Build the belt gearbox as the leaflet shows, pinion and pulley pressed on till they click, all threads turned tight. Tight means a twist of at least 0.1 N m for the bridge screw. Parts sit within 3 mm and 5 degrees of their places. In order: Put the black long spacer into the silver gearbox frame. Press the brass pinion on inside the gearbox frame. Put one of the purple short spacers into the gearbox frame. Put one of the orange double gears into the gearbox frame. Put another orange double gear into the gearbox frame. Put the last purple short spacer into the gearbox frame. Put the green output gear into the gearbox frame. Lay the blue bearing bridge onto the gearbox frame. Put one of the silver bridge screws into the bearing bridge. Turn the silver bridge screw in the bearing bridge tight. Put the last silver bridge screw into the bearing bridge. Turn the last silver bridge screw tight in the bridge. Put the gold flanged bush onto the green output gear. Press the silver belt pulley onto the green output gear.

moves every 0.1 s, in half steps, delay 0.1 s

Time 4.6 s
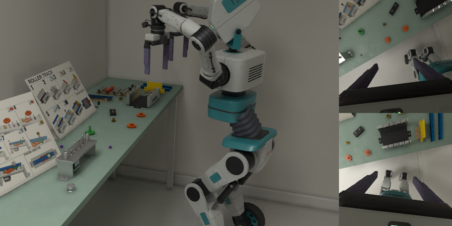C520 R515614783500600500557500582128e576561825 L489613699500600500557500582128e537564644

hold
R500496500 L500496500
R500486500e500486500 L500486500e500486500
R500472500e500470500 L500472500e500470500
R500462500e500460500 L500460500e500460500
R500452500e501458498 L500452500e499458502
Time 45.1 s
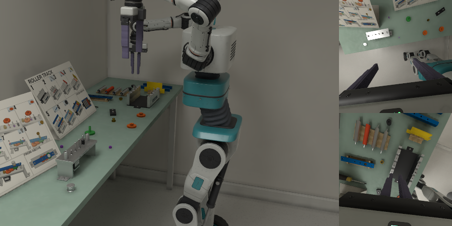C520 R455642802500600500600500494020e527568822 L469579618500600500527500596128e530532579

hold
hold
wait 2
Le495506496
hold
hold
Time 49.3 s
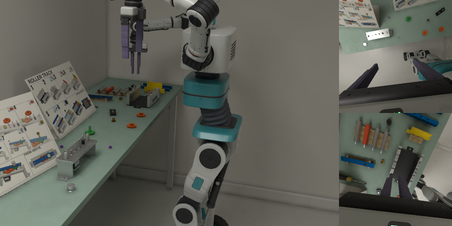C520 R455642802500600500600500494020e527568822 L469578618500600500527500596128e529533578

hold
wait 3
Le493508495
hold
hold
hold
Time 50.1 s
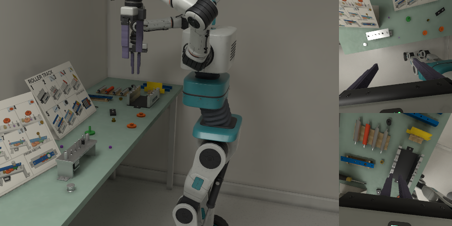C520 R455643802500600500600500494020e528568822 L468579618500600500527500596128e528534577

hold
Le505494504
Le516480515
Le525472525
Le522476521
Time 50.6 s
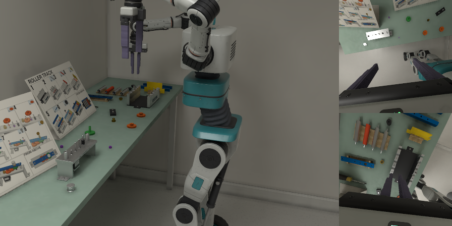C520 R455642802500600500600500494020e527568822 L468579617500600500527500596128e529532579

hold
hold
hold
hold
hold
hold
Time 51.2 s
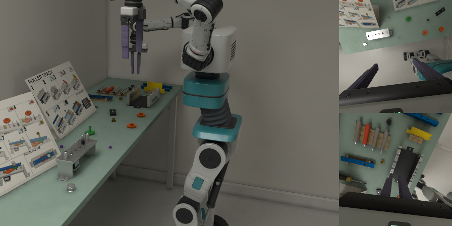C520 R455642802500600500600500494020e527568822 L469579618500600500527500596128e532529581

Le495506496
hold
hold
hold
hold
Le494506493
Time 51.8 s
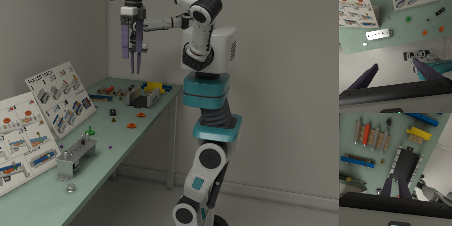C520 R455642802500600500600500494020e528568822 L468579618500600500527500596128e531530581

hold
Le494508493
hold
hold
hold
